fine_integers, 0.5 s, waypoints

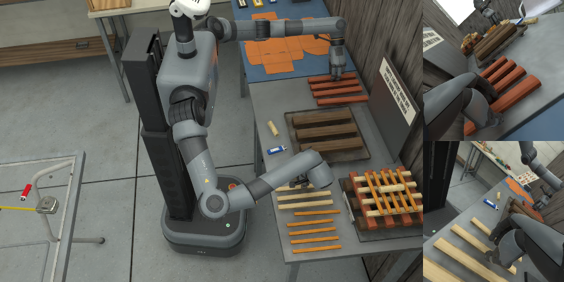R 471 -218 865, 0 0 -100, -21 98 0, 22, tips 17 27 124, 25 66 124, 6 66 125, -13 40 67. L 616 400 857, 1 0 -100, -20 98 0, 36, tips 17 -21 124, 26 -73 124, 6 -73 125, -13 -40 67. Base. Camera 350 -1026 2100, -16 61 -77, 99 14 -9
47100,-21759,86498,-3370,31233,-19,2211,1701,2748,12381,2526,6614,12444,560,6604,12492,-1311,4026,6658,61575,39990,85742,-3175,31169,7,3602,1691,-2058,12390,2593,-7321,12445,560,-7299,12489,-1312,-4043,6688,0,0,0

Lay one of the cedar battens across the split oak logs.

47096,-21767,86496,-3370,31234,-18,2224,1722,2719,12377,2506,6593,12509,560,6625,12499,-1310,4024,6589,61290,41240,84722,-3180,31170,6,3634,1698,-2028,12394,2588,-7316,12490,560,-7308,12494,-1351,-4063,6669,1,0,2
